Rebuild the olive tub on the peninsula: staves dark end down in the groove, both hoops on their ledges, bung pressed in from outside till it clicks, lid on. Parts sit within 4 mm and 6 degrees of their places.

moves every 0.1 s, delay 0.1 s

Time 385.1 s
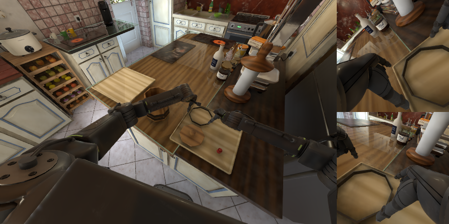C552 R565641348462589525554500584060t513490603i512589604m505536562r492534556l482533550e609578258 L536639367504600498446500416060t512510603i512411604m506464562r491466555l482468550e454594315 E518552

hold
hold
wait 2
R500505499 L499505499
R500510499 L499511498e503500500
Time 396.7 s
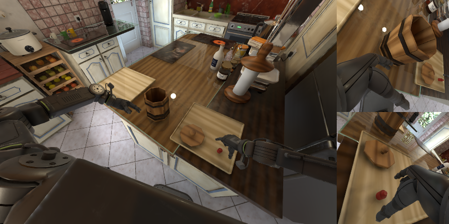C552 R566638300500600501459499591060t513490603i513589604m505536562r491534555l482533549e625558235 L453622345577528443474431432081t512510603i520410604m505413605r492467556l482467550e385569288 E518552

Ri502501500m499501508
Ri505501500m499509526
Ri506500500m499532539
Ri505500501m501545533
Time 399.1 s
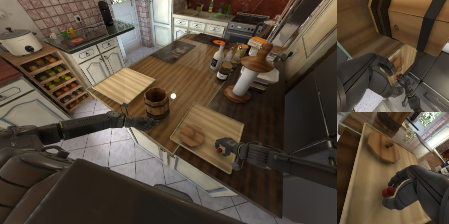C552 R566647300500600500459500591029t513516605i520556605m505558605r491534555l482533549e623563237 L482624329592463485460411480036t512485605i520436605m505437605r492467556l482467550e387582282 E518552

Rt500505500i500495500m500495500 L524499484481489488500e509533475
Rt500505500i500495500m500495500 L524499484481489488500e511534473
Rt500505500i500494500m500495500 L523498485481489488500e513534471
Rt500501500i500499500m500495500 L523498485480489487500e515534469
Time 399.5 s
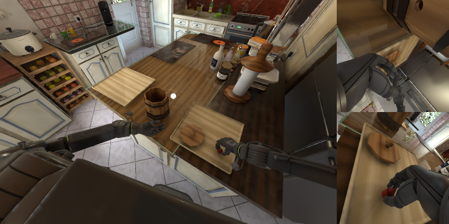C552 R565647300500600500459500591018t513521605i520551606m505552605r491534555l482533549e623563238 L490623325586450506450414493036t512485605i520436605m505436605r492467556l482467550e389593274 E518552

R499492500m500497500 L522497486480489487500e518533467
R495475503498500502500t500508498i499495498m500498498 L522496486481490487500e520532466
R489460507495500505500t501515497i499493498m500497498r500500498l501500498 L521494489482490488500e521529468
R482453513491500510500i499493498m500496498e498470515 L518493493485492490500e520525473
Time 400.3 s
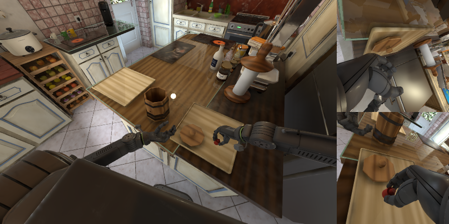C552 R556628306483597484459508591015t512523605i520550606m505551605r491534553l482533547e622551245 L501620321569440541431428510036t512485605i520436605m505436605r492467556l482467550e400610257 E518552

R460468528482502519500r500500498l500501498 L505494502e504503504
R457471528482502519500m499492496r500500498 L505494502e503502505
R456474527482502520500 L506494503
R455475528483502520500r500501498l500501498 L506494503
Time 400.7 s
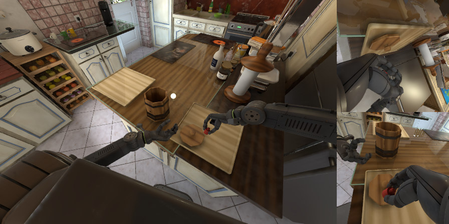C552 R542618315464587465458518589015t513523605i520550606m505551605r492534550l482534545e616547257 L503618322568440542431429510036t512485605i520436605m505436605r492467556l482467550e401612257 E518552

R456477528483502520500 L506495502
R455479529483502519500 L505495502
R457482527484501518500m500493497r500501498 L505494502
R461484524486501517500 L504495502
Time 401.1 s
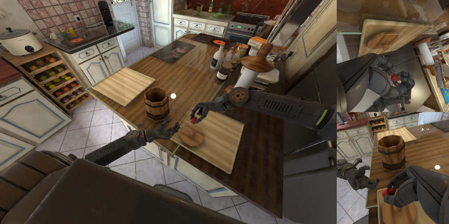C552 R527610325446568450455526585015t513523605i520550606m505550605r492535548l482535543e608554268 L505616323568440542431429510036t512485605i520436605m505436605r492467556l482467550e402612259 E518552

R469488518489501513500 L504496501
R482493510493501508500
R492497503497501504500
hold
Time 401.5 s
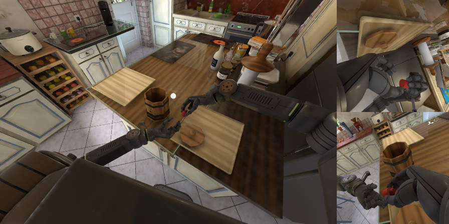C552 R518606330438554443451530582015t513523605i520550606m505550605r492536547l482535543e600561276 L507615324568440542431429510036t512485605i520436605m505436605r492467556l482467550e403612261 E518552

hold
L500499499
R500499499
hold
hold
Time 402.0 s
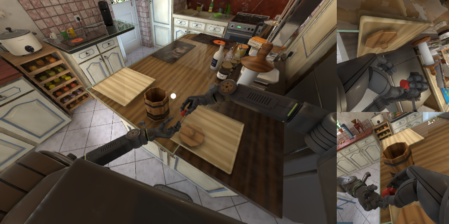C552 R517606330437553443452530582015t513523605i520550606m505550605r492536547l482535543e599561276 L507615324568440541431429510036t512485605i520436605m505436605r492467556l482467550e402612261 E518552

hold
L500500499
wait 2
L500499499
hold
L501498499
L507494501
L514489504501500499500
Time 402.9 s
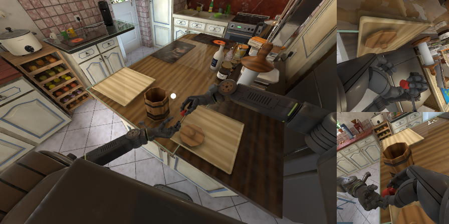C552 R517605331437553444452530582015t513523605i520550606m505550605r492536547l482535543e599561276 L507615324568440541431429510036t512485605i520436605m505436605r492467556l482467550e403612261 E518552

L518485507501499498500
L519484509501499498500
L516485508501499498500
L512488506
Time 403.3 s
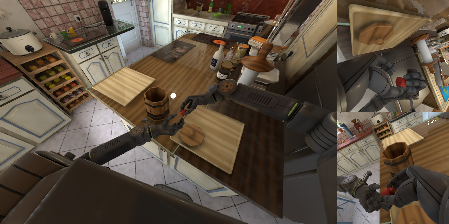C552 R517606331437553444452530582015t513523605i520550606m505550605r492536547l482535543e599561276 L511611326567438541429430509036t512485605i520436605m505436605r492467556l482467550e405613266 E518552

L507493503500500499500
hold
hold
Lt500497500i500502500m500503500
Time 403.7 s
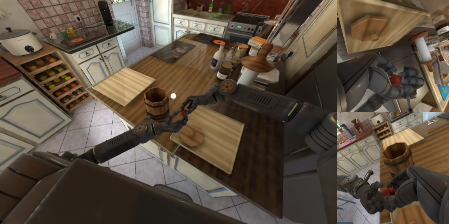C552 R517606330437553444452530582015t513523605i520550606m505550605r492536547l482535543e599561276 L515608328566437542428431509036t512485605i520436605m505436605r492467556l482467550e407613270 E518552

Lt500494500i500505500m500505500
Li500505500m500505500
Lt500495500i500505500m500505500
Lt500495500i500505500m500505500
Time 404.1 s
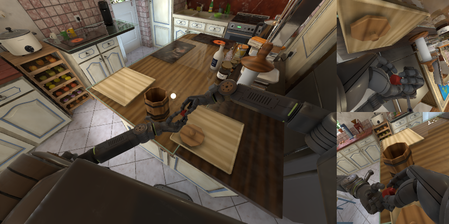C552 R517605330437553444452530582015t513523605i520550606m505550605r492536547l482535543e599561276 L515608328566437542428431509026t513480605i520441605m505441605r492467556l482467550e407613270 E518552

Lt500495500i500505500m500505500
Lt500495500i500505500m500505500
Lt500499500i500506500m500501500
Lt500498499i500501499m500502499
Lt501492498i499503499m500504498r500500499
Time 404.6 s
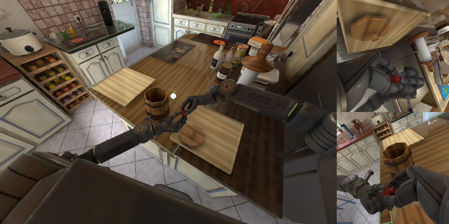C552 R517605330437553444452530582015t513523605i520550606m505550605r492536547l482535543e599561276 L515608328566437542428431509018t513477605i520447606m505445606r492467556l482467550e407613270 E518552

Lt501487496i499505498m500507497r500500497l500500498
Lm500506498
Ll501500498
Lr500500498l501499498
Lr500500498
hold
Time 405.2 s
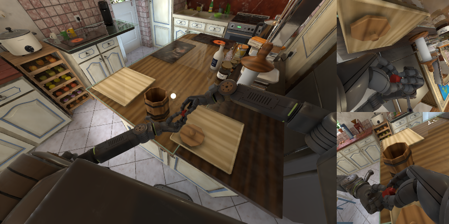C552 R517606330437553444452530582015t513523605i520550606m505550605r492536547l482535543e599561276 L515608328566437542428431509016t513475604i520447605m506446606r492467552l483467547e407613270 E518552

Rt502513496i499492497m500495498 Lr500500498l500500498
Rt501505499i500497499m500498499
Rt500499500i500501500m500501500
Rt500499500m500501500 Lt501490497r500499498l500500498
Rt500499500i499502500m500502500
Rt500498500i499502500m500502500
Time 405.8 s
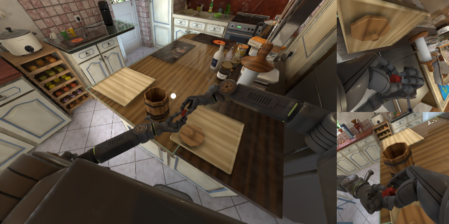C552 R517606330437553444452530582019t513521605i520552606m505552605r492536547l482535543e599561276 L515608328566437542428431509016t513475604i520447605m506446606r492466549l482467544e407613270 E518552

Rt500495500i500506500m500506500r500500501l500500501
Rt500491500i500512500m500511500r500500503l500499503 Lr499499499l500499500
Ri500512499m500511500r500499503
Rt500497500r500498505l501498504
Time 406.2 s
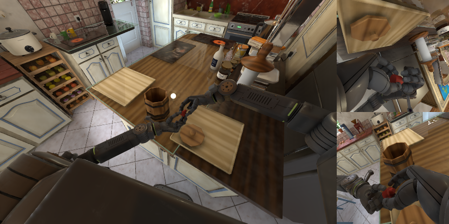C552 R517605330437553444452530582034t513514605i520561606m505561605r492535549l481534545e599561276 L515608328566437542428431509016t513475604i520447605m506446606r492465548l482466543e407613270 E518552

Rr500499504l500500503
Rr500499504
R501499499r500500502l500500501
R504496502r500500502l500500501
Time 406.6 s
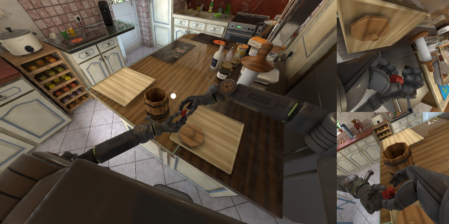C552 R517605330437553444452530582040t513513605i520566605m505565605r492534554l481534548e599561276 L515608328566437542428431509016t513475604i520447605m506446606r491465548l482466543e407613270 E518552

R509492506l501499502e498494503
R512489510
R514488512t500498500i500502500m500502500 L499500498
R512492519502501499500t500492500i500507500m500508500 L487505493497499501500
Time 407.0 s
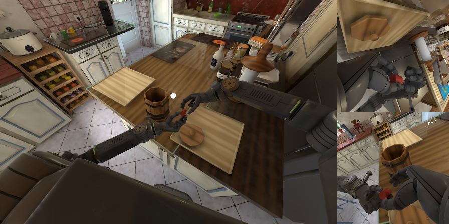C552 R520603333437553443452530582040t512513605i520566605m505566605r492534555l482533550e599560276 L515608328566437542428431509016t513475604i520447605m506446606r491465548l482466543e407613270 E518552

R509497527504503498500t500487500i500512500m500513500 L473512488493498503500
R503504533506505496500t500484500i500516500m500516500 L460517488489497504500
R496511534508507495500t500483498i500513500m500517500 L454520491488496505500
R491517533509508494500 L452521497488496505500t501487497i499506498m499508497r500499499l500499500e474481474
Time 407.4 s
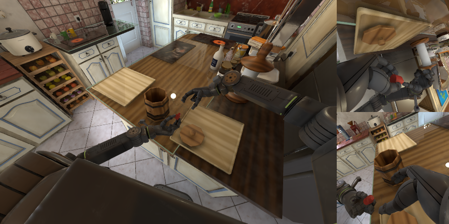C552 R523603342436557448455527585071t512497605i520581605m505581606r492534556l482533550e596560279 L506613325567443548431429513016t513475604i520447605m506446606r491465548l482466543e401610265 E518552

R487520532510508494500i500505499 L453521501488496505500t501486496i499507498e479483474
R486522531511508494500 L453521505488496505500t501485496
R484524529511508494500 L453521508488496505500m500508497
R482525527511508493500i500501500 L454521511488496505500e486485487
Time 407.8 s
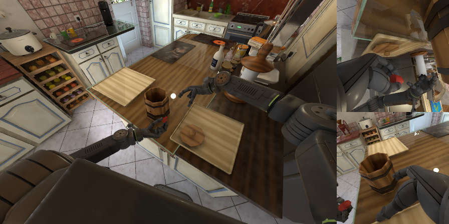C552 R519610354436566460464521591081t512489603i520588604m505590605r492534556l482533550e589562283 L490620326568455558434427521015t513474604i520447605m505446605r491464547l482465543e393603257 E518552

R480525526511508493500 L455521514488496504500e487485493
R479525524511508493500 L457521516487495504500e489486498
R479525522510508494500 L460520519487495505500e491488503
R478525519510509494500 L465518521488496505500
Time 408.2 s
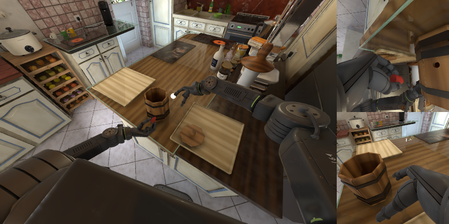C552 R513619363439574473473513596081t512489603i520589604m505590605r492534556l482533550e580565287 L475628332567467567437428528015t513474605i520447605m505446605r491464547l482465543e388598254 E518552

R478524516511508494500 L471516524488496505500
R477521511510507495500e473500509 L482512526488496505500t501487496
R478519508509506495500e475498506 L492508528488496505500t501486495
R481515504506505497500 L498504521491497504500
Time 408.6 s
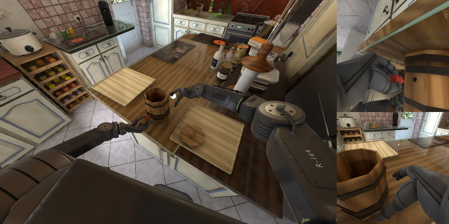C552 R505627369442580486482504598081t512489603i520589604m505590605r492534556l482533550e571567290 L467633340566481573440429536015t513474605i520447605m505446605r491464547l482465543e386594258 E518552

R486511501 Lt501488496m500507497
R492507499 Lt500490497i499505498m500506497
hold
Lm500506498
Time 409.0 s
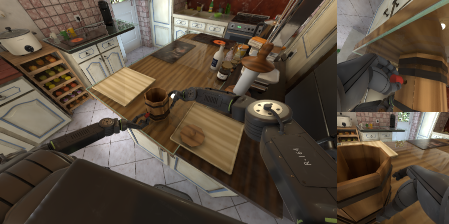C552 R501631370443582491485500599081t512489603i520589604m505590605r492534556l482533550e566567291 L466635344565487575441429539015t513475604i520448605m505446605r491464547l482465543e386591265 E518552

R500499498 Li499504499
hold
hold
hold
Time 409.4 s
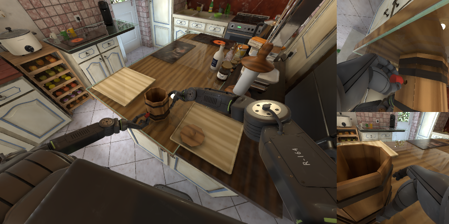C552 R501631370443582491485500599081t512489603i520589604m505590605r492534556l482533550e565567291 L466635345565487575441429539016t512475604i520447605m505446605r491464547l482465543e385591265 E518552

hold
R501498497 L501499498
hold
L501499498
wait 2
R498499498 L503499502499500501500
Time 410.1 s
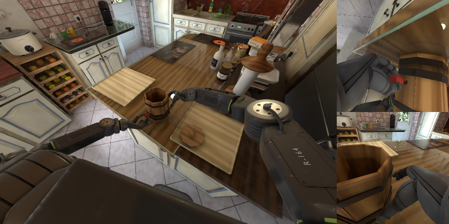C552 R501631370443582491485500599081t512489603i520589604m505590605r492534556l482533550e566567291 L466635344565487575441429539016t512475604i520447605m505446605r491464547l482465543e385591265 E518552

R496499498 L504499505t502484495i498508497m500509496
R494499497 L504499506498500501500t502480493i498510497m500511495
R494499497e496505500 L503499505
R493499497e496506499 L504498505
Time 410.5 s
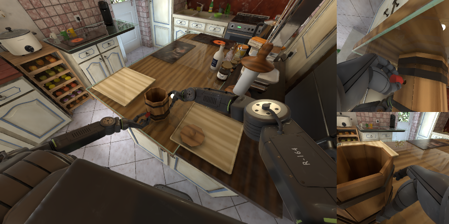C552 R500631370443582491485500599081t512489603i520589604m505590605r492534556l482533550e565567292 L467635346565489575441429540015t513474604i520448605m505446605r491464547l482465543e386590267 E518552

R494499497501499500500e496507500 L505499505t502480493
R495499496e497505500 L505498505
R496499496e498504500 L505499504
R497499495500500500500e500503499 L504499504t502478492
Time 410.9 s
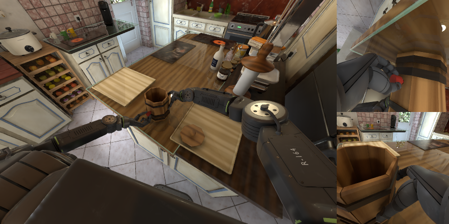C552 R497631370443582491485500599081t512489603i520589604m505590605r492534556l482533550e564568292 L469635348565490576442430540015t513475604i520448605m506446605r491464547l482465543e386590269 E518552

R497499495e500503499 L505499505t503475490i498511496m499513495
R497499495e500503499 L505499505t503473488i498512495m499514494
R497499495i502498501e500503499 L505498506t504472488i498513495
R496500494i503497501e500504499 L505498506m499515493
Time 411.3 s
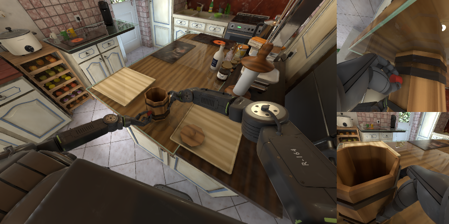C552 R497631369443582492485500599081t512489603i518592603m505590605r492534556l482533550e565569291 L470635349565490575442430541014t512474604i520448605m505447605r491464547l482465543e387591271 E518552

R496500494i503496502e500503499 L505498506
R496499494i504494503e500503499 L505498505
Ri504491504
Ri504489504
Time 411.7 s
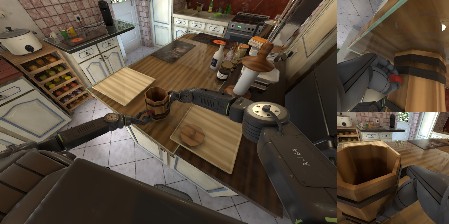C552 R496630369443582492486500599081t512489603i517596601m505590605r492534556l482533550e565569291 L470635350565490575442430541013t512474604i520449605m504447604r491464547l482465543e388591272 E518552

Ri504489504
Ri505488504
Ri505487505
Ri505486505
